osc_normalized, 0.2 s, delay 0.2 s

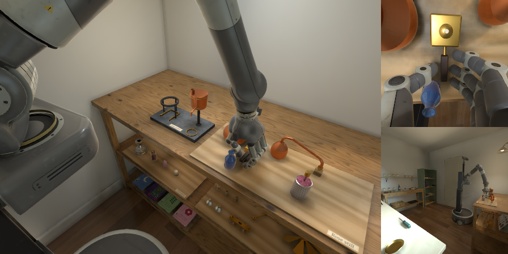R 501 -356 43, 9 -10 -99, -24 -97 7, 21, tips 0 -25 176, 30 22 178, 0 20 178, -30 22 178. Camera -56 -449 572, 70 39 -60, 48 -87 -1

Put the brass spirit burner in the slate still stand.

[0.000, 0.000, 0.000, 0.000, 0.000, 0.000, 0.93, 0.000, 0.017, 0.000, 0.000, -0.018, 0.000, 0.000, -0.022, 0.000, 0.000, -0.018, 0.000]
